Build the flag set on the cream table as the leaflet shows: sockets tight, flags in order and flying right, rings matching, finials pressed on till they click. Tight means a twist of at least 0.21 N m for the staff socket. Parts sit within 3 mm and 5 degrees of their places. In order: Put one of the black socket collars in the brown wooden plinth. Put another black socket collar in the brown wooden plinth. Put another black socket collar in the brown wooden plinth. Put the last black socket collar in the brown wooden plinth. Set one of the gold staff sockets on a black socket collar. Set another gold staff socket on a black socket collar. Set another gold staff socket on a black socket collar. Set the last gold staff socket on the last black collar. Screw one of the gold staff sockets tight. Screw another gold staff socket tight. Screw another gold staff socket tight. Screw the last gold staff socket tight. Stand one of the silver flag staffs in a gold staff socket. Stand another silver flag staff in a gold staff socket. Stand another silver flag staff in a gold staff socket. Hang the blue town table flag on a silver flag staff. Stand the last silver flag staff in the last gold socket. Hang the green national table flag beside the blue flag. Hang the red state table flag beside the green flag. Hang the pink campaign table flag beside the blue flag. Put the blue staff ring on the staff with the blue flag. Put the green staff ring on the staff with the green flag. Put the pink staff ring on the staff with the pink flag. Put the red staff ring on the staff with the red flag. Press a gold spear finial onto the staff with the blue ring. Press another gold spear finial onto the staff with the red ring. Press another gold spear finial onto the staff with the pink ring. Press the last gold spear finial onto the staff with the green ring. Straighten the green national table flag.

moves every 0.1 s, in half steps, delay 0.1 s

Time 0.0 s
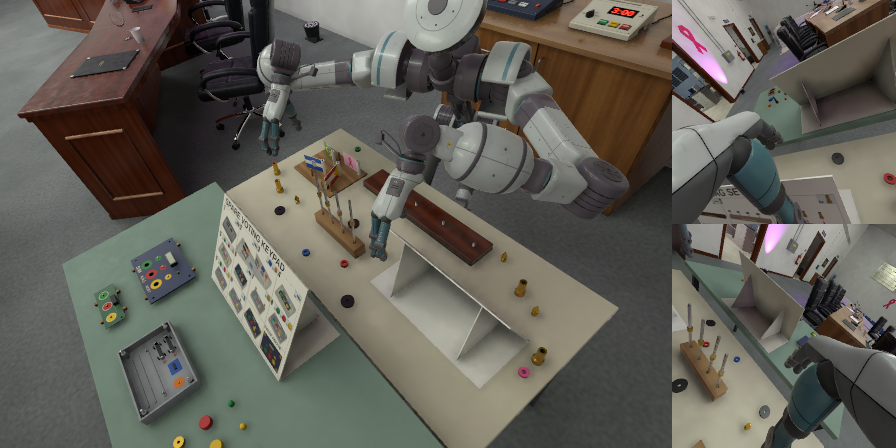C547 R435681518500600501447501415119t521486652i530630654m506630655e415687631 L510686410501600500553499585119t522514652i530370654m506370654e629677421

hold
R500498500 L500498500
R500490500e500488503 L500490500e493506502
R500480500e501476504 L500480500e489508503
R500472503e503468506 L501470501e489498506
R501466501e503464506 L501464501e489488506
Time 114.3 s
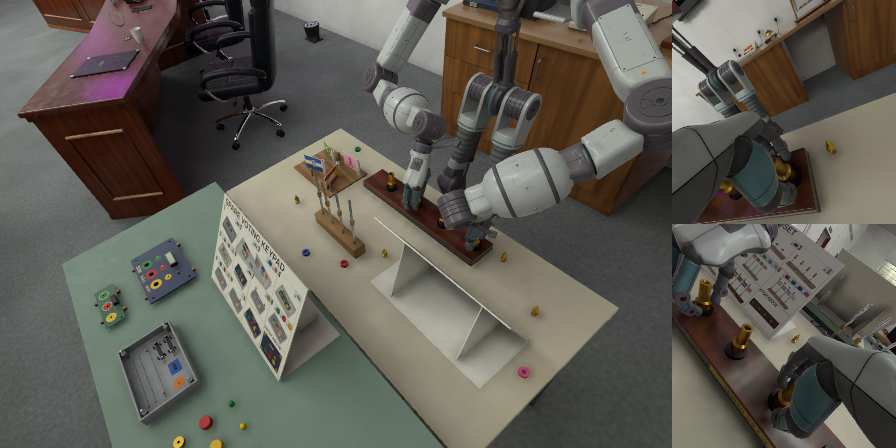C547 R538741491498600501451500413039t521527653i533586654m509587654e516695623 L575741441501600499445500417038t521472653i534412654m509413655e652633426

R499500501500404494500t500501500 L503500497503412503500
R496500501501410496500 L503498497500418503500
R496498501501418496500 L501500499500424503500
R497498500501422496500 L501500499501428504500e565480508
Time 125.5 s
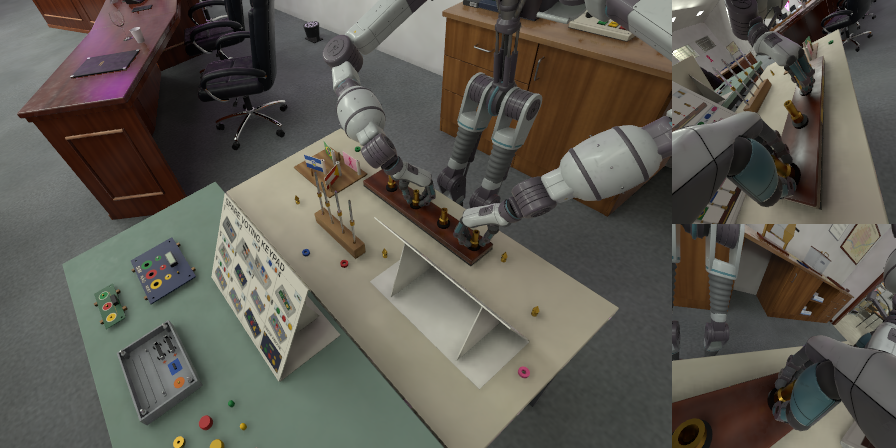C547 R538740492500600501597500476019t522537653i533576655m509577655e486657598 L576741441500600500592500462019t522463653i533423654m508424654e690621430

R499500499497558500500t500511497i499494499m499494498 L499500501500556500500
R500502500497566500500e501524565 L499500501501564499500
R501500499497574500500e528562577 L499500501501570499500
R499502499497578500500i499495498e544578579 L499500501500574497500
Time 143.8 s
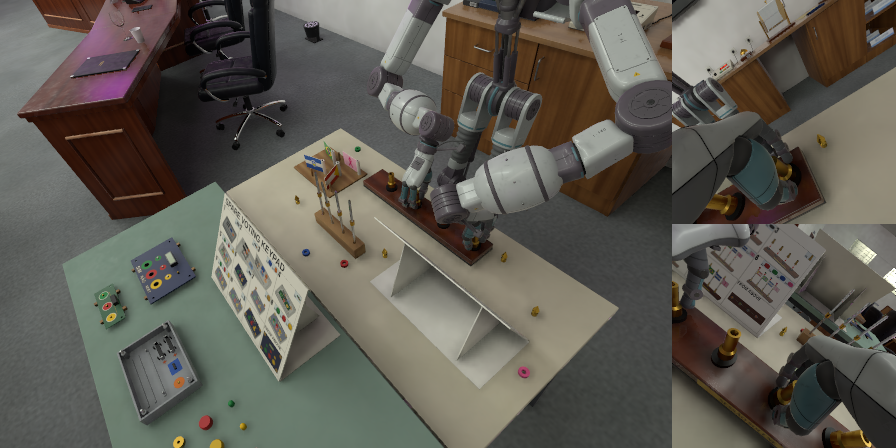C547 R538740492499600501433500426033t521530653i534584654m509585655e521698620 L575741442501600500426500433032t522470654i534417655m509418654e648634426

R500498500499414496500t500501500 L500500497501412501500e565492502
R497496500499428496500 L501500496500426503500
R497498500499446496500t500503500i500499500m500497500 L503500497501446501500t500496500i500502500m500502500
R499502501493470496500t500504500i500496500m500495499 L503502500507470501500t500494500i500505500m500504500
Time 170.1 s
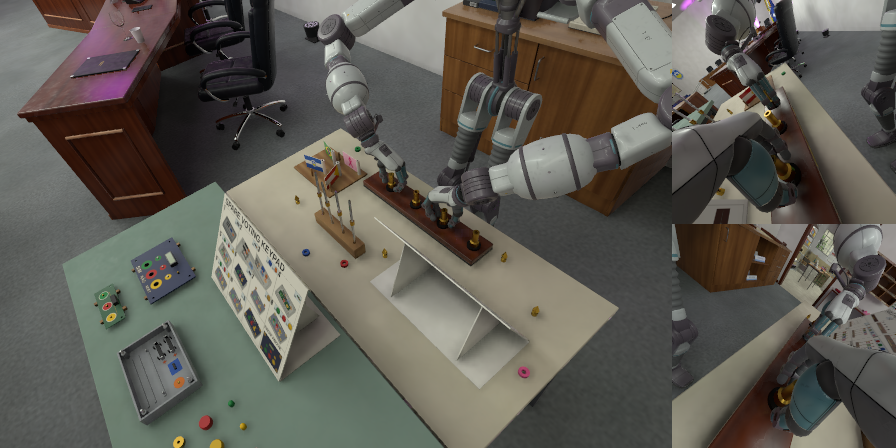C547 R519740517499600499574500432039t521528653i534587655m509588654e481653638 L557741466501600500571499430039t522472653i534412655m509412654e670634428

R501498499501444499500e495494442 L500500503500446503500e544514515
R500500500503446500500 L503500503501448501500e550534523
R499498499503446500500 L504500501500450500500
R501500499503448500500 L503500500499450501500
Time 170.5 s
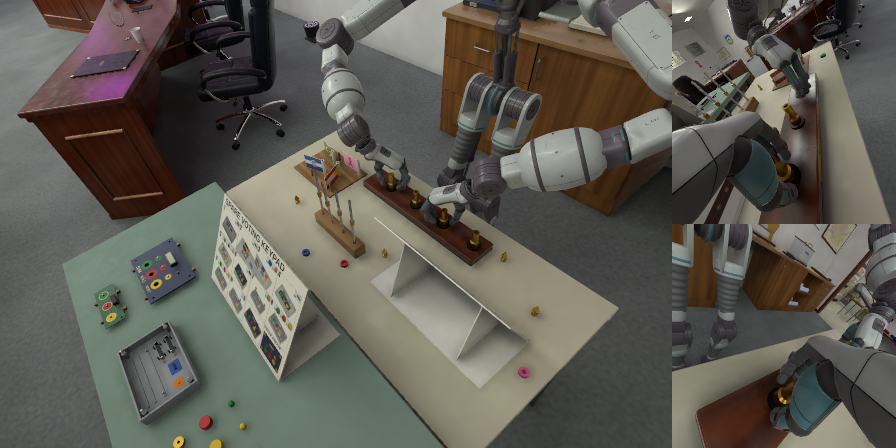C547 R519740517500600498595500468039t521528653i534587655m509588654e480653627 L557741466501600501593499463039t522472653i534412655m509412654e678636431

R499498499503446500500 L499498499497448503500
R499500499503438500500 L500500500499442501500
R500500500503432500500e505486421 L500502500499436501500
R501500499503426503500t500503500i500496500m500497500 L500502500499428501500t500497500i500503500m500502501
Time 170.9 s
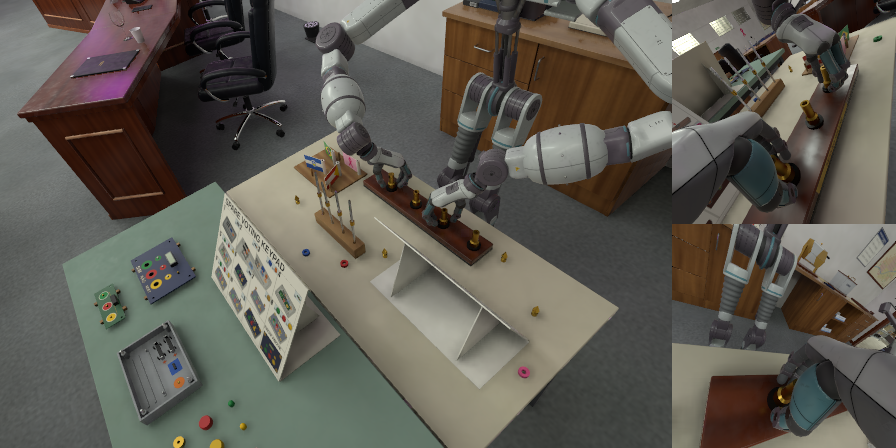C547 R519740517501600499600499508039t521528653i534587655m509588654e481652615 L557741466501600501600499501039t522472653i533412655m509412654e685643435

R500498497503414503500t500505500i500494500m500495500 L500500500497416500500t500495500i500505500m500504501
R501502499504402501500i500494500m500495500e511478402 L500502500497406500500t500495500i500505500m500505500
R499498499504398501500t500504500i500494500m500495500 L499500499497402500500t500495500i500505500m500506500
R499498499503404503500t500504500i500494500m500495500 L499498499496408499500t500496500i500505500m500506500
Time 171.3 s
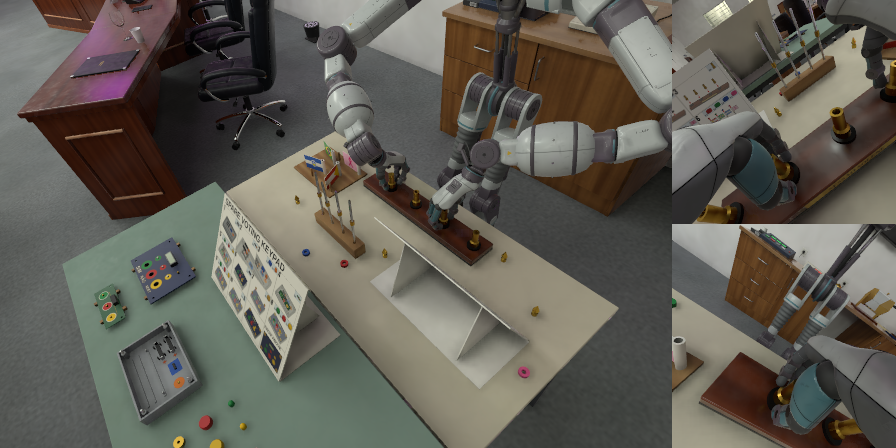C547 R520741517501600499577500564030t522533653i534582655m509583654e482649597 L557741466500600502583499556031t522468653i534417655m509416655e685657443

R500498500503422503500t500504500i500494500m500495500e510474440 L500498500496424499500t500496500i500505500m500505500
R500498500503446503500t500504500i500498500m500495500 L500500503496448499500t500501500i500505500m500506500
R499498499503478503500t500499500m500498500 Li500505500m500506500
R500502500501508501500t500503499i499496499m500498499 L500500500497508497500i500501500m500502500
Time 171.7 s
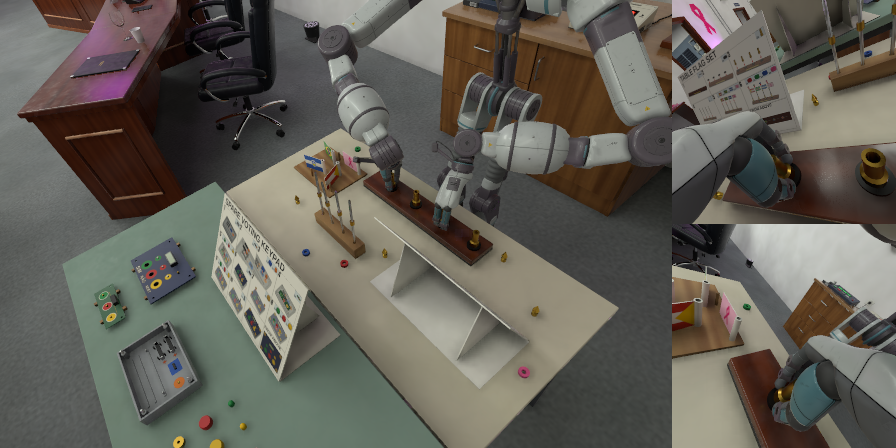C547 R519740516501600499530501595021t522536653i534577655m509578655e484643585 L557741466499600502541499591022t521465654i534423655m509423655e678674452

R500500500500534500500t500508498i499494498m500497498 L500500500497534497500t500494499i500502499m500502499e517462474
R500500500500558500500t500511498i499493498m500495498 L500500500497556500500t501489498i499504499m500503498
R500500500500578500500t501510497 L500500500499578501500t501486497i499506498m500505497
R501500501500590500500m500495498e487524568 L500498500500592500500i499506498
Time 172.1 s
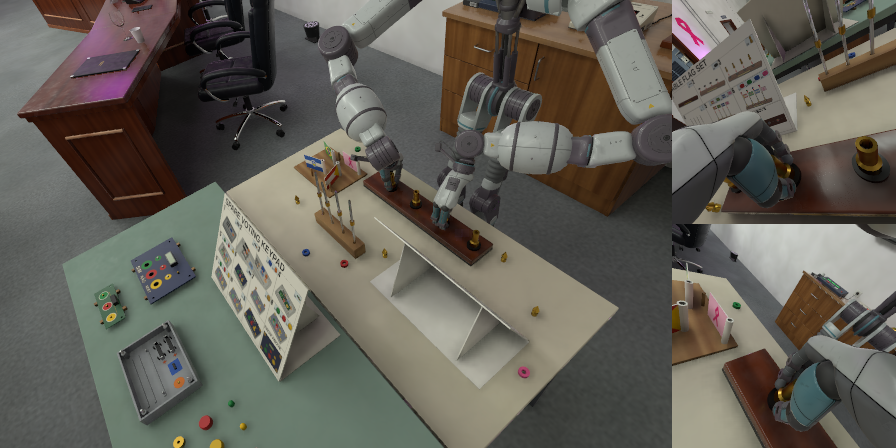C547 R519740516500600500549500587019t521538653i534576655m509578654e484646589 L557741466500600500559500581019t522464653i534424655m509425655e681668449

R500500500497594500500t502510497i499494498 L500498500501596501500i499507498m500505498
R500500500497592500500 L500498500501590501500
R500498500499580499500e491514581 L500496500503578503500
R500500500497568497500 L500496500503570503500
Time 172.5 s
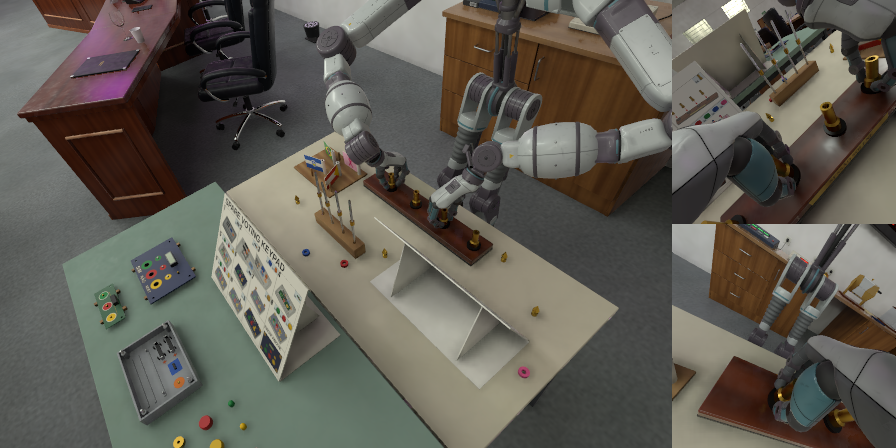C547 R519741517499600501593501538018t522538653i534575655m509577654e481651605 L557741466501600499596499527018t522463653i534424655m509425654e686651439

R501500499496562499500 L500498500501564501500
R501500501497558500500e497506567 L500498500501558501500
R501498501497554500500 L499496499503554500500
R500500500499554499500 L499498499501552499500
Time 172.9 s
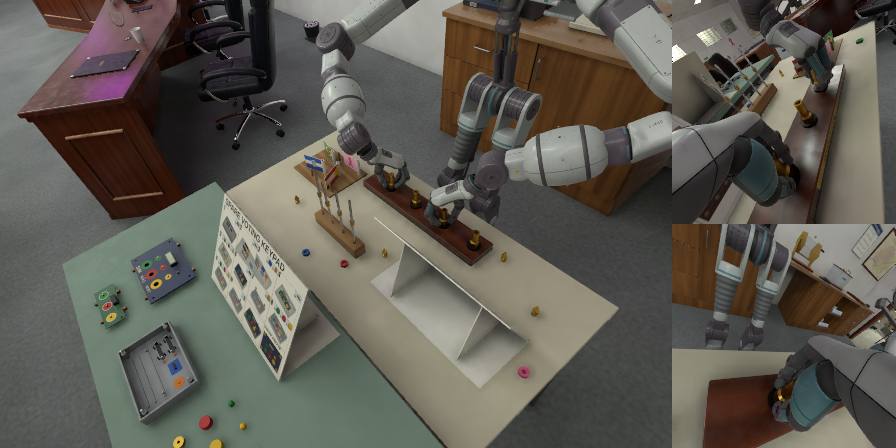C547 R519741517499600501600501491018t522538653i534575655m509577654e480653619 L557741467500600499598500480018t522463653i534424655m509425654e683640433

R501500499499554499500 L499498499501552499500
R503500500497554500500e501498557 L500498500500554500500
R501500501497554500500 L500496500500554500500
R500500500497556500500 L500496500501556499500
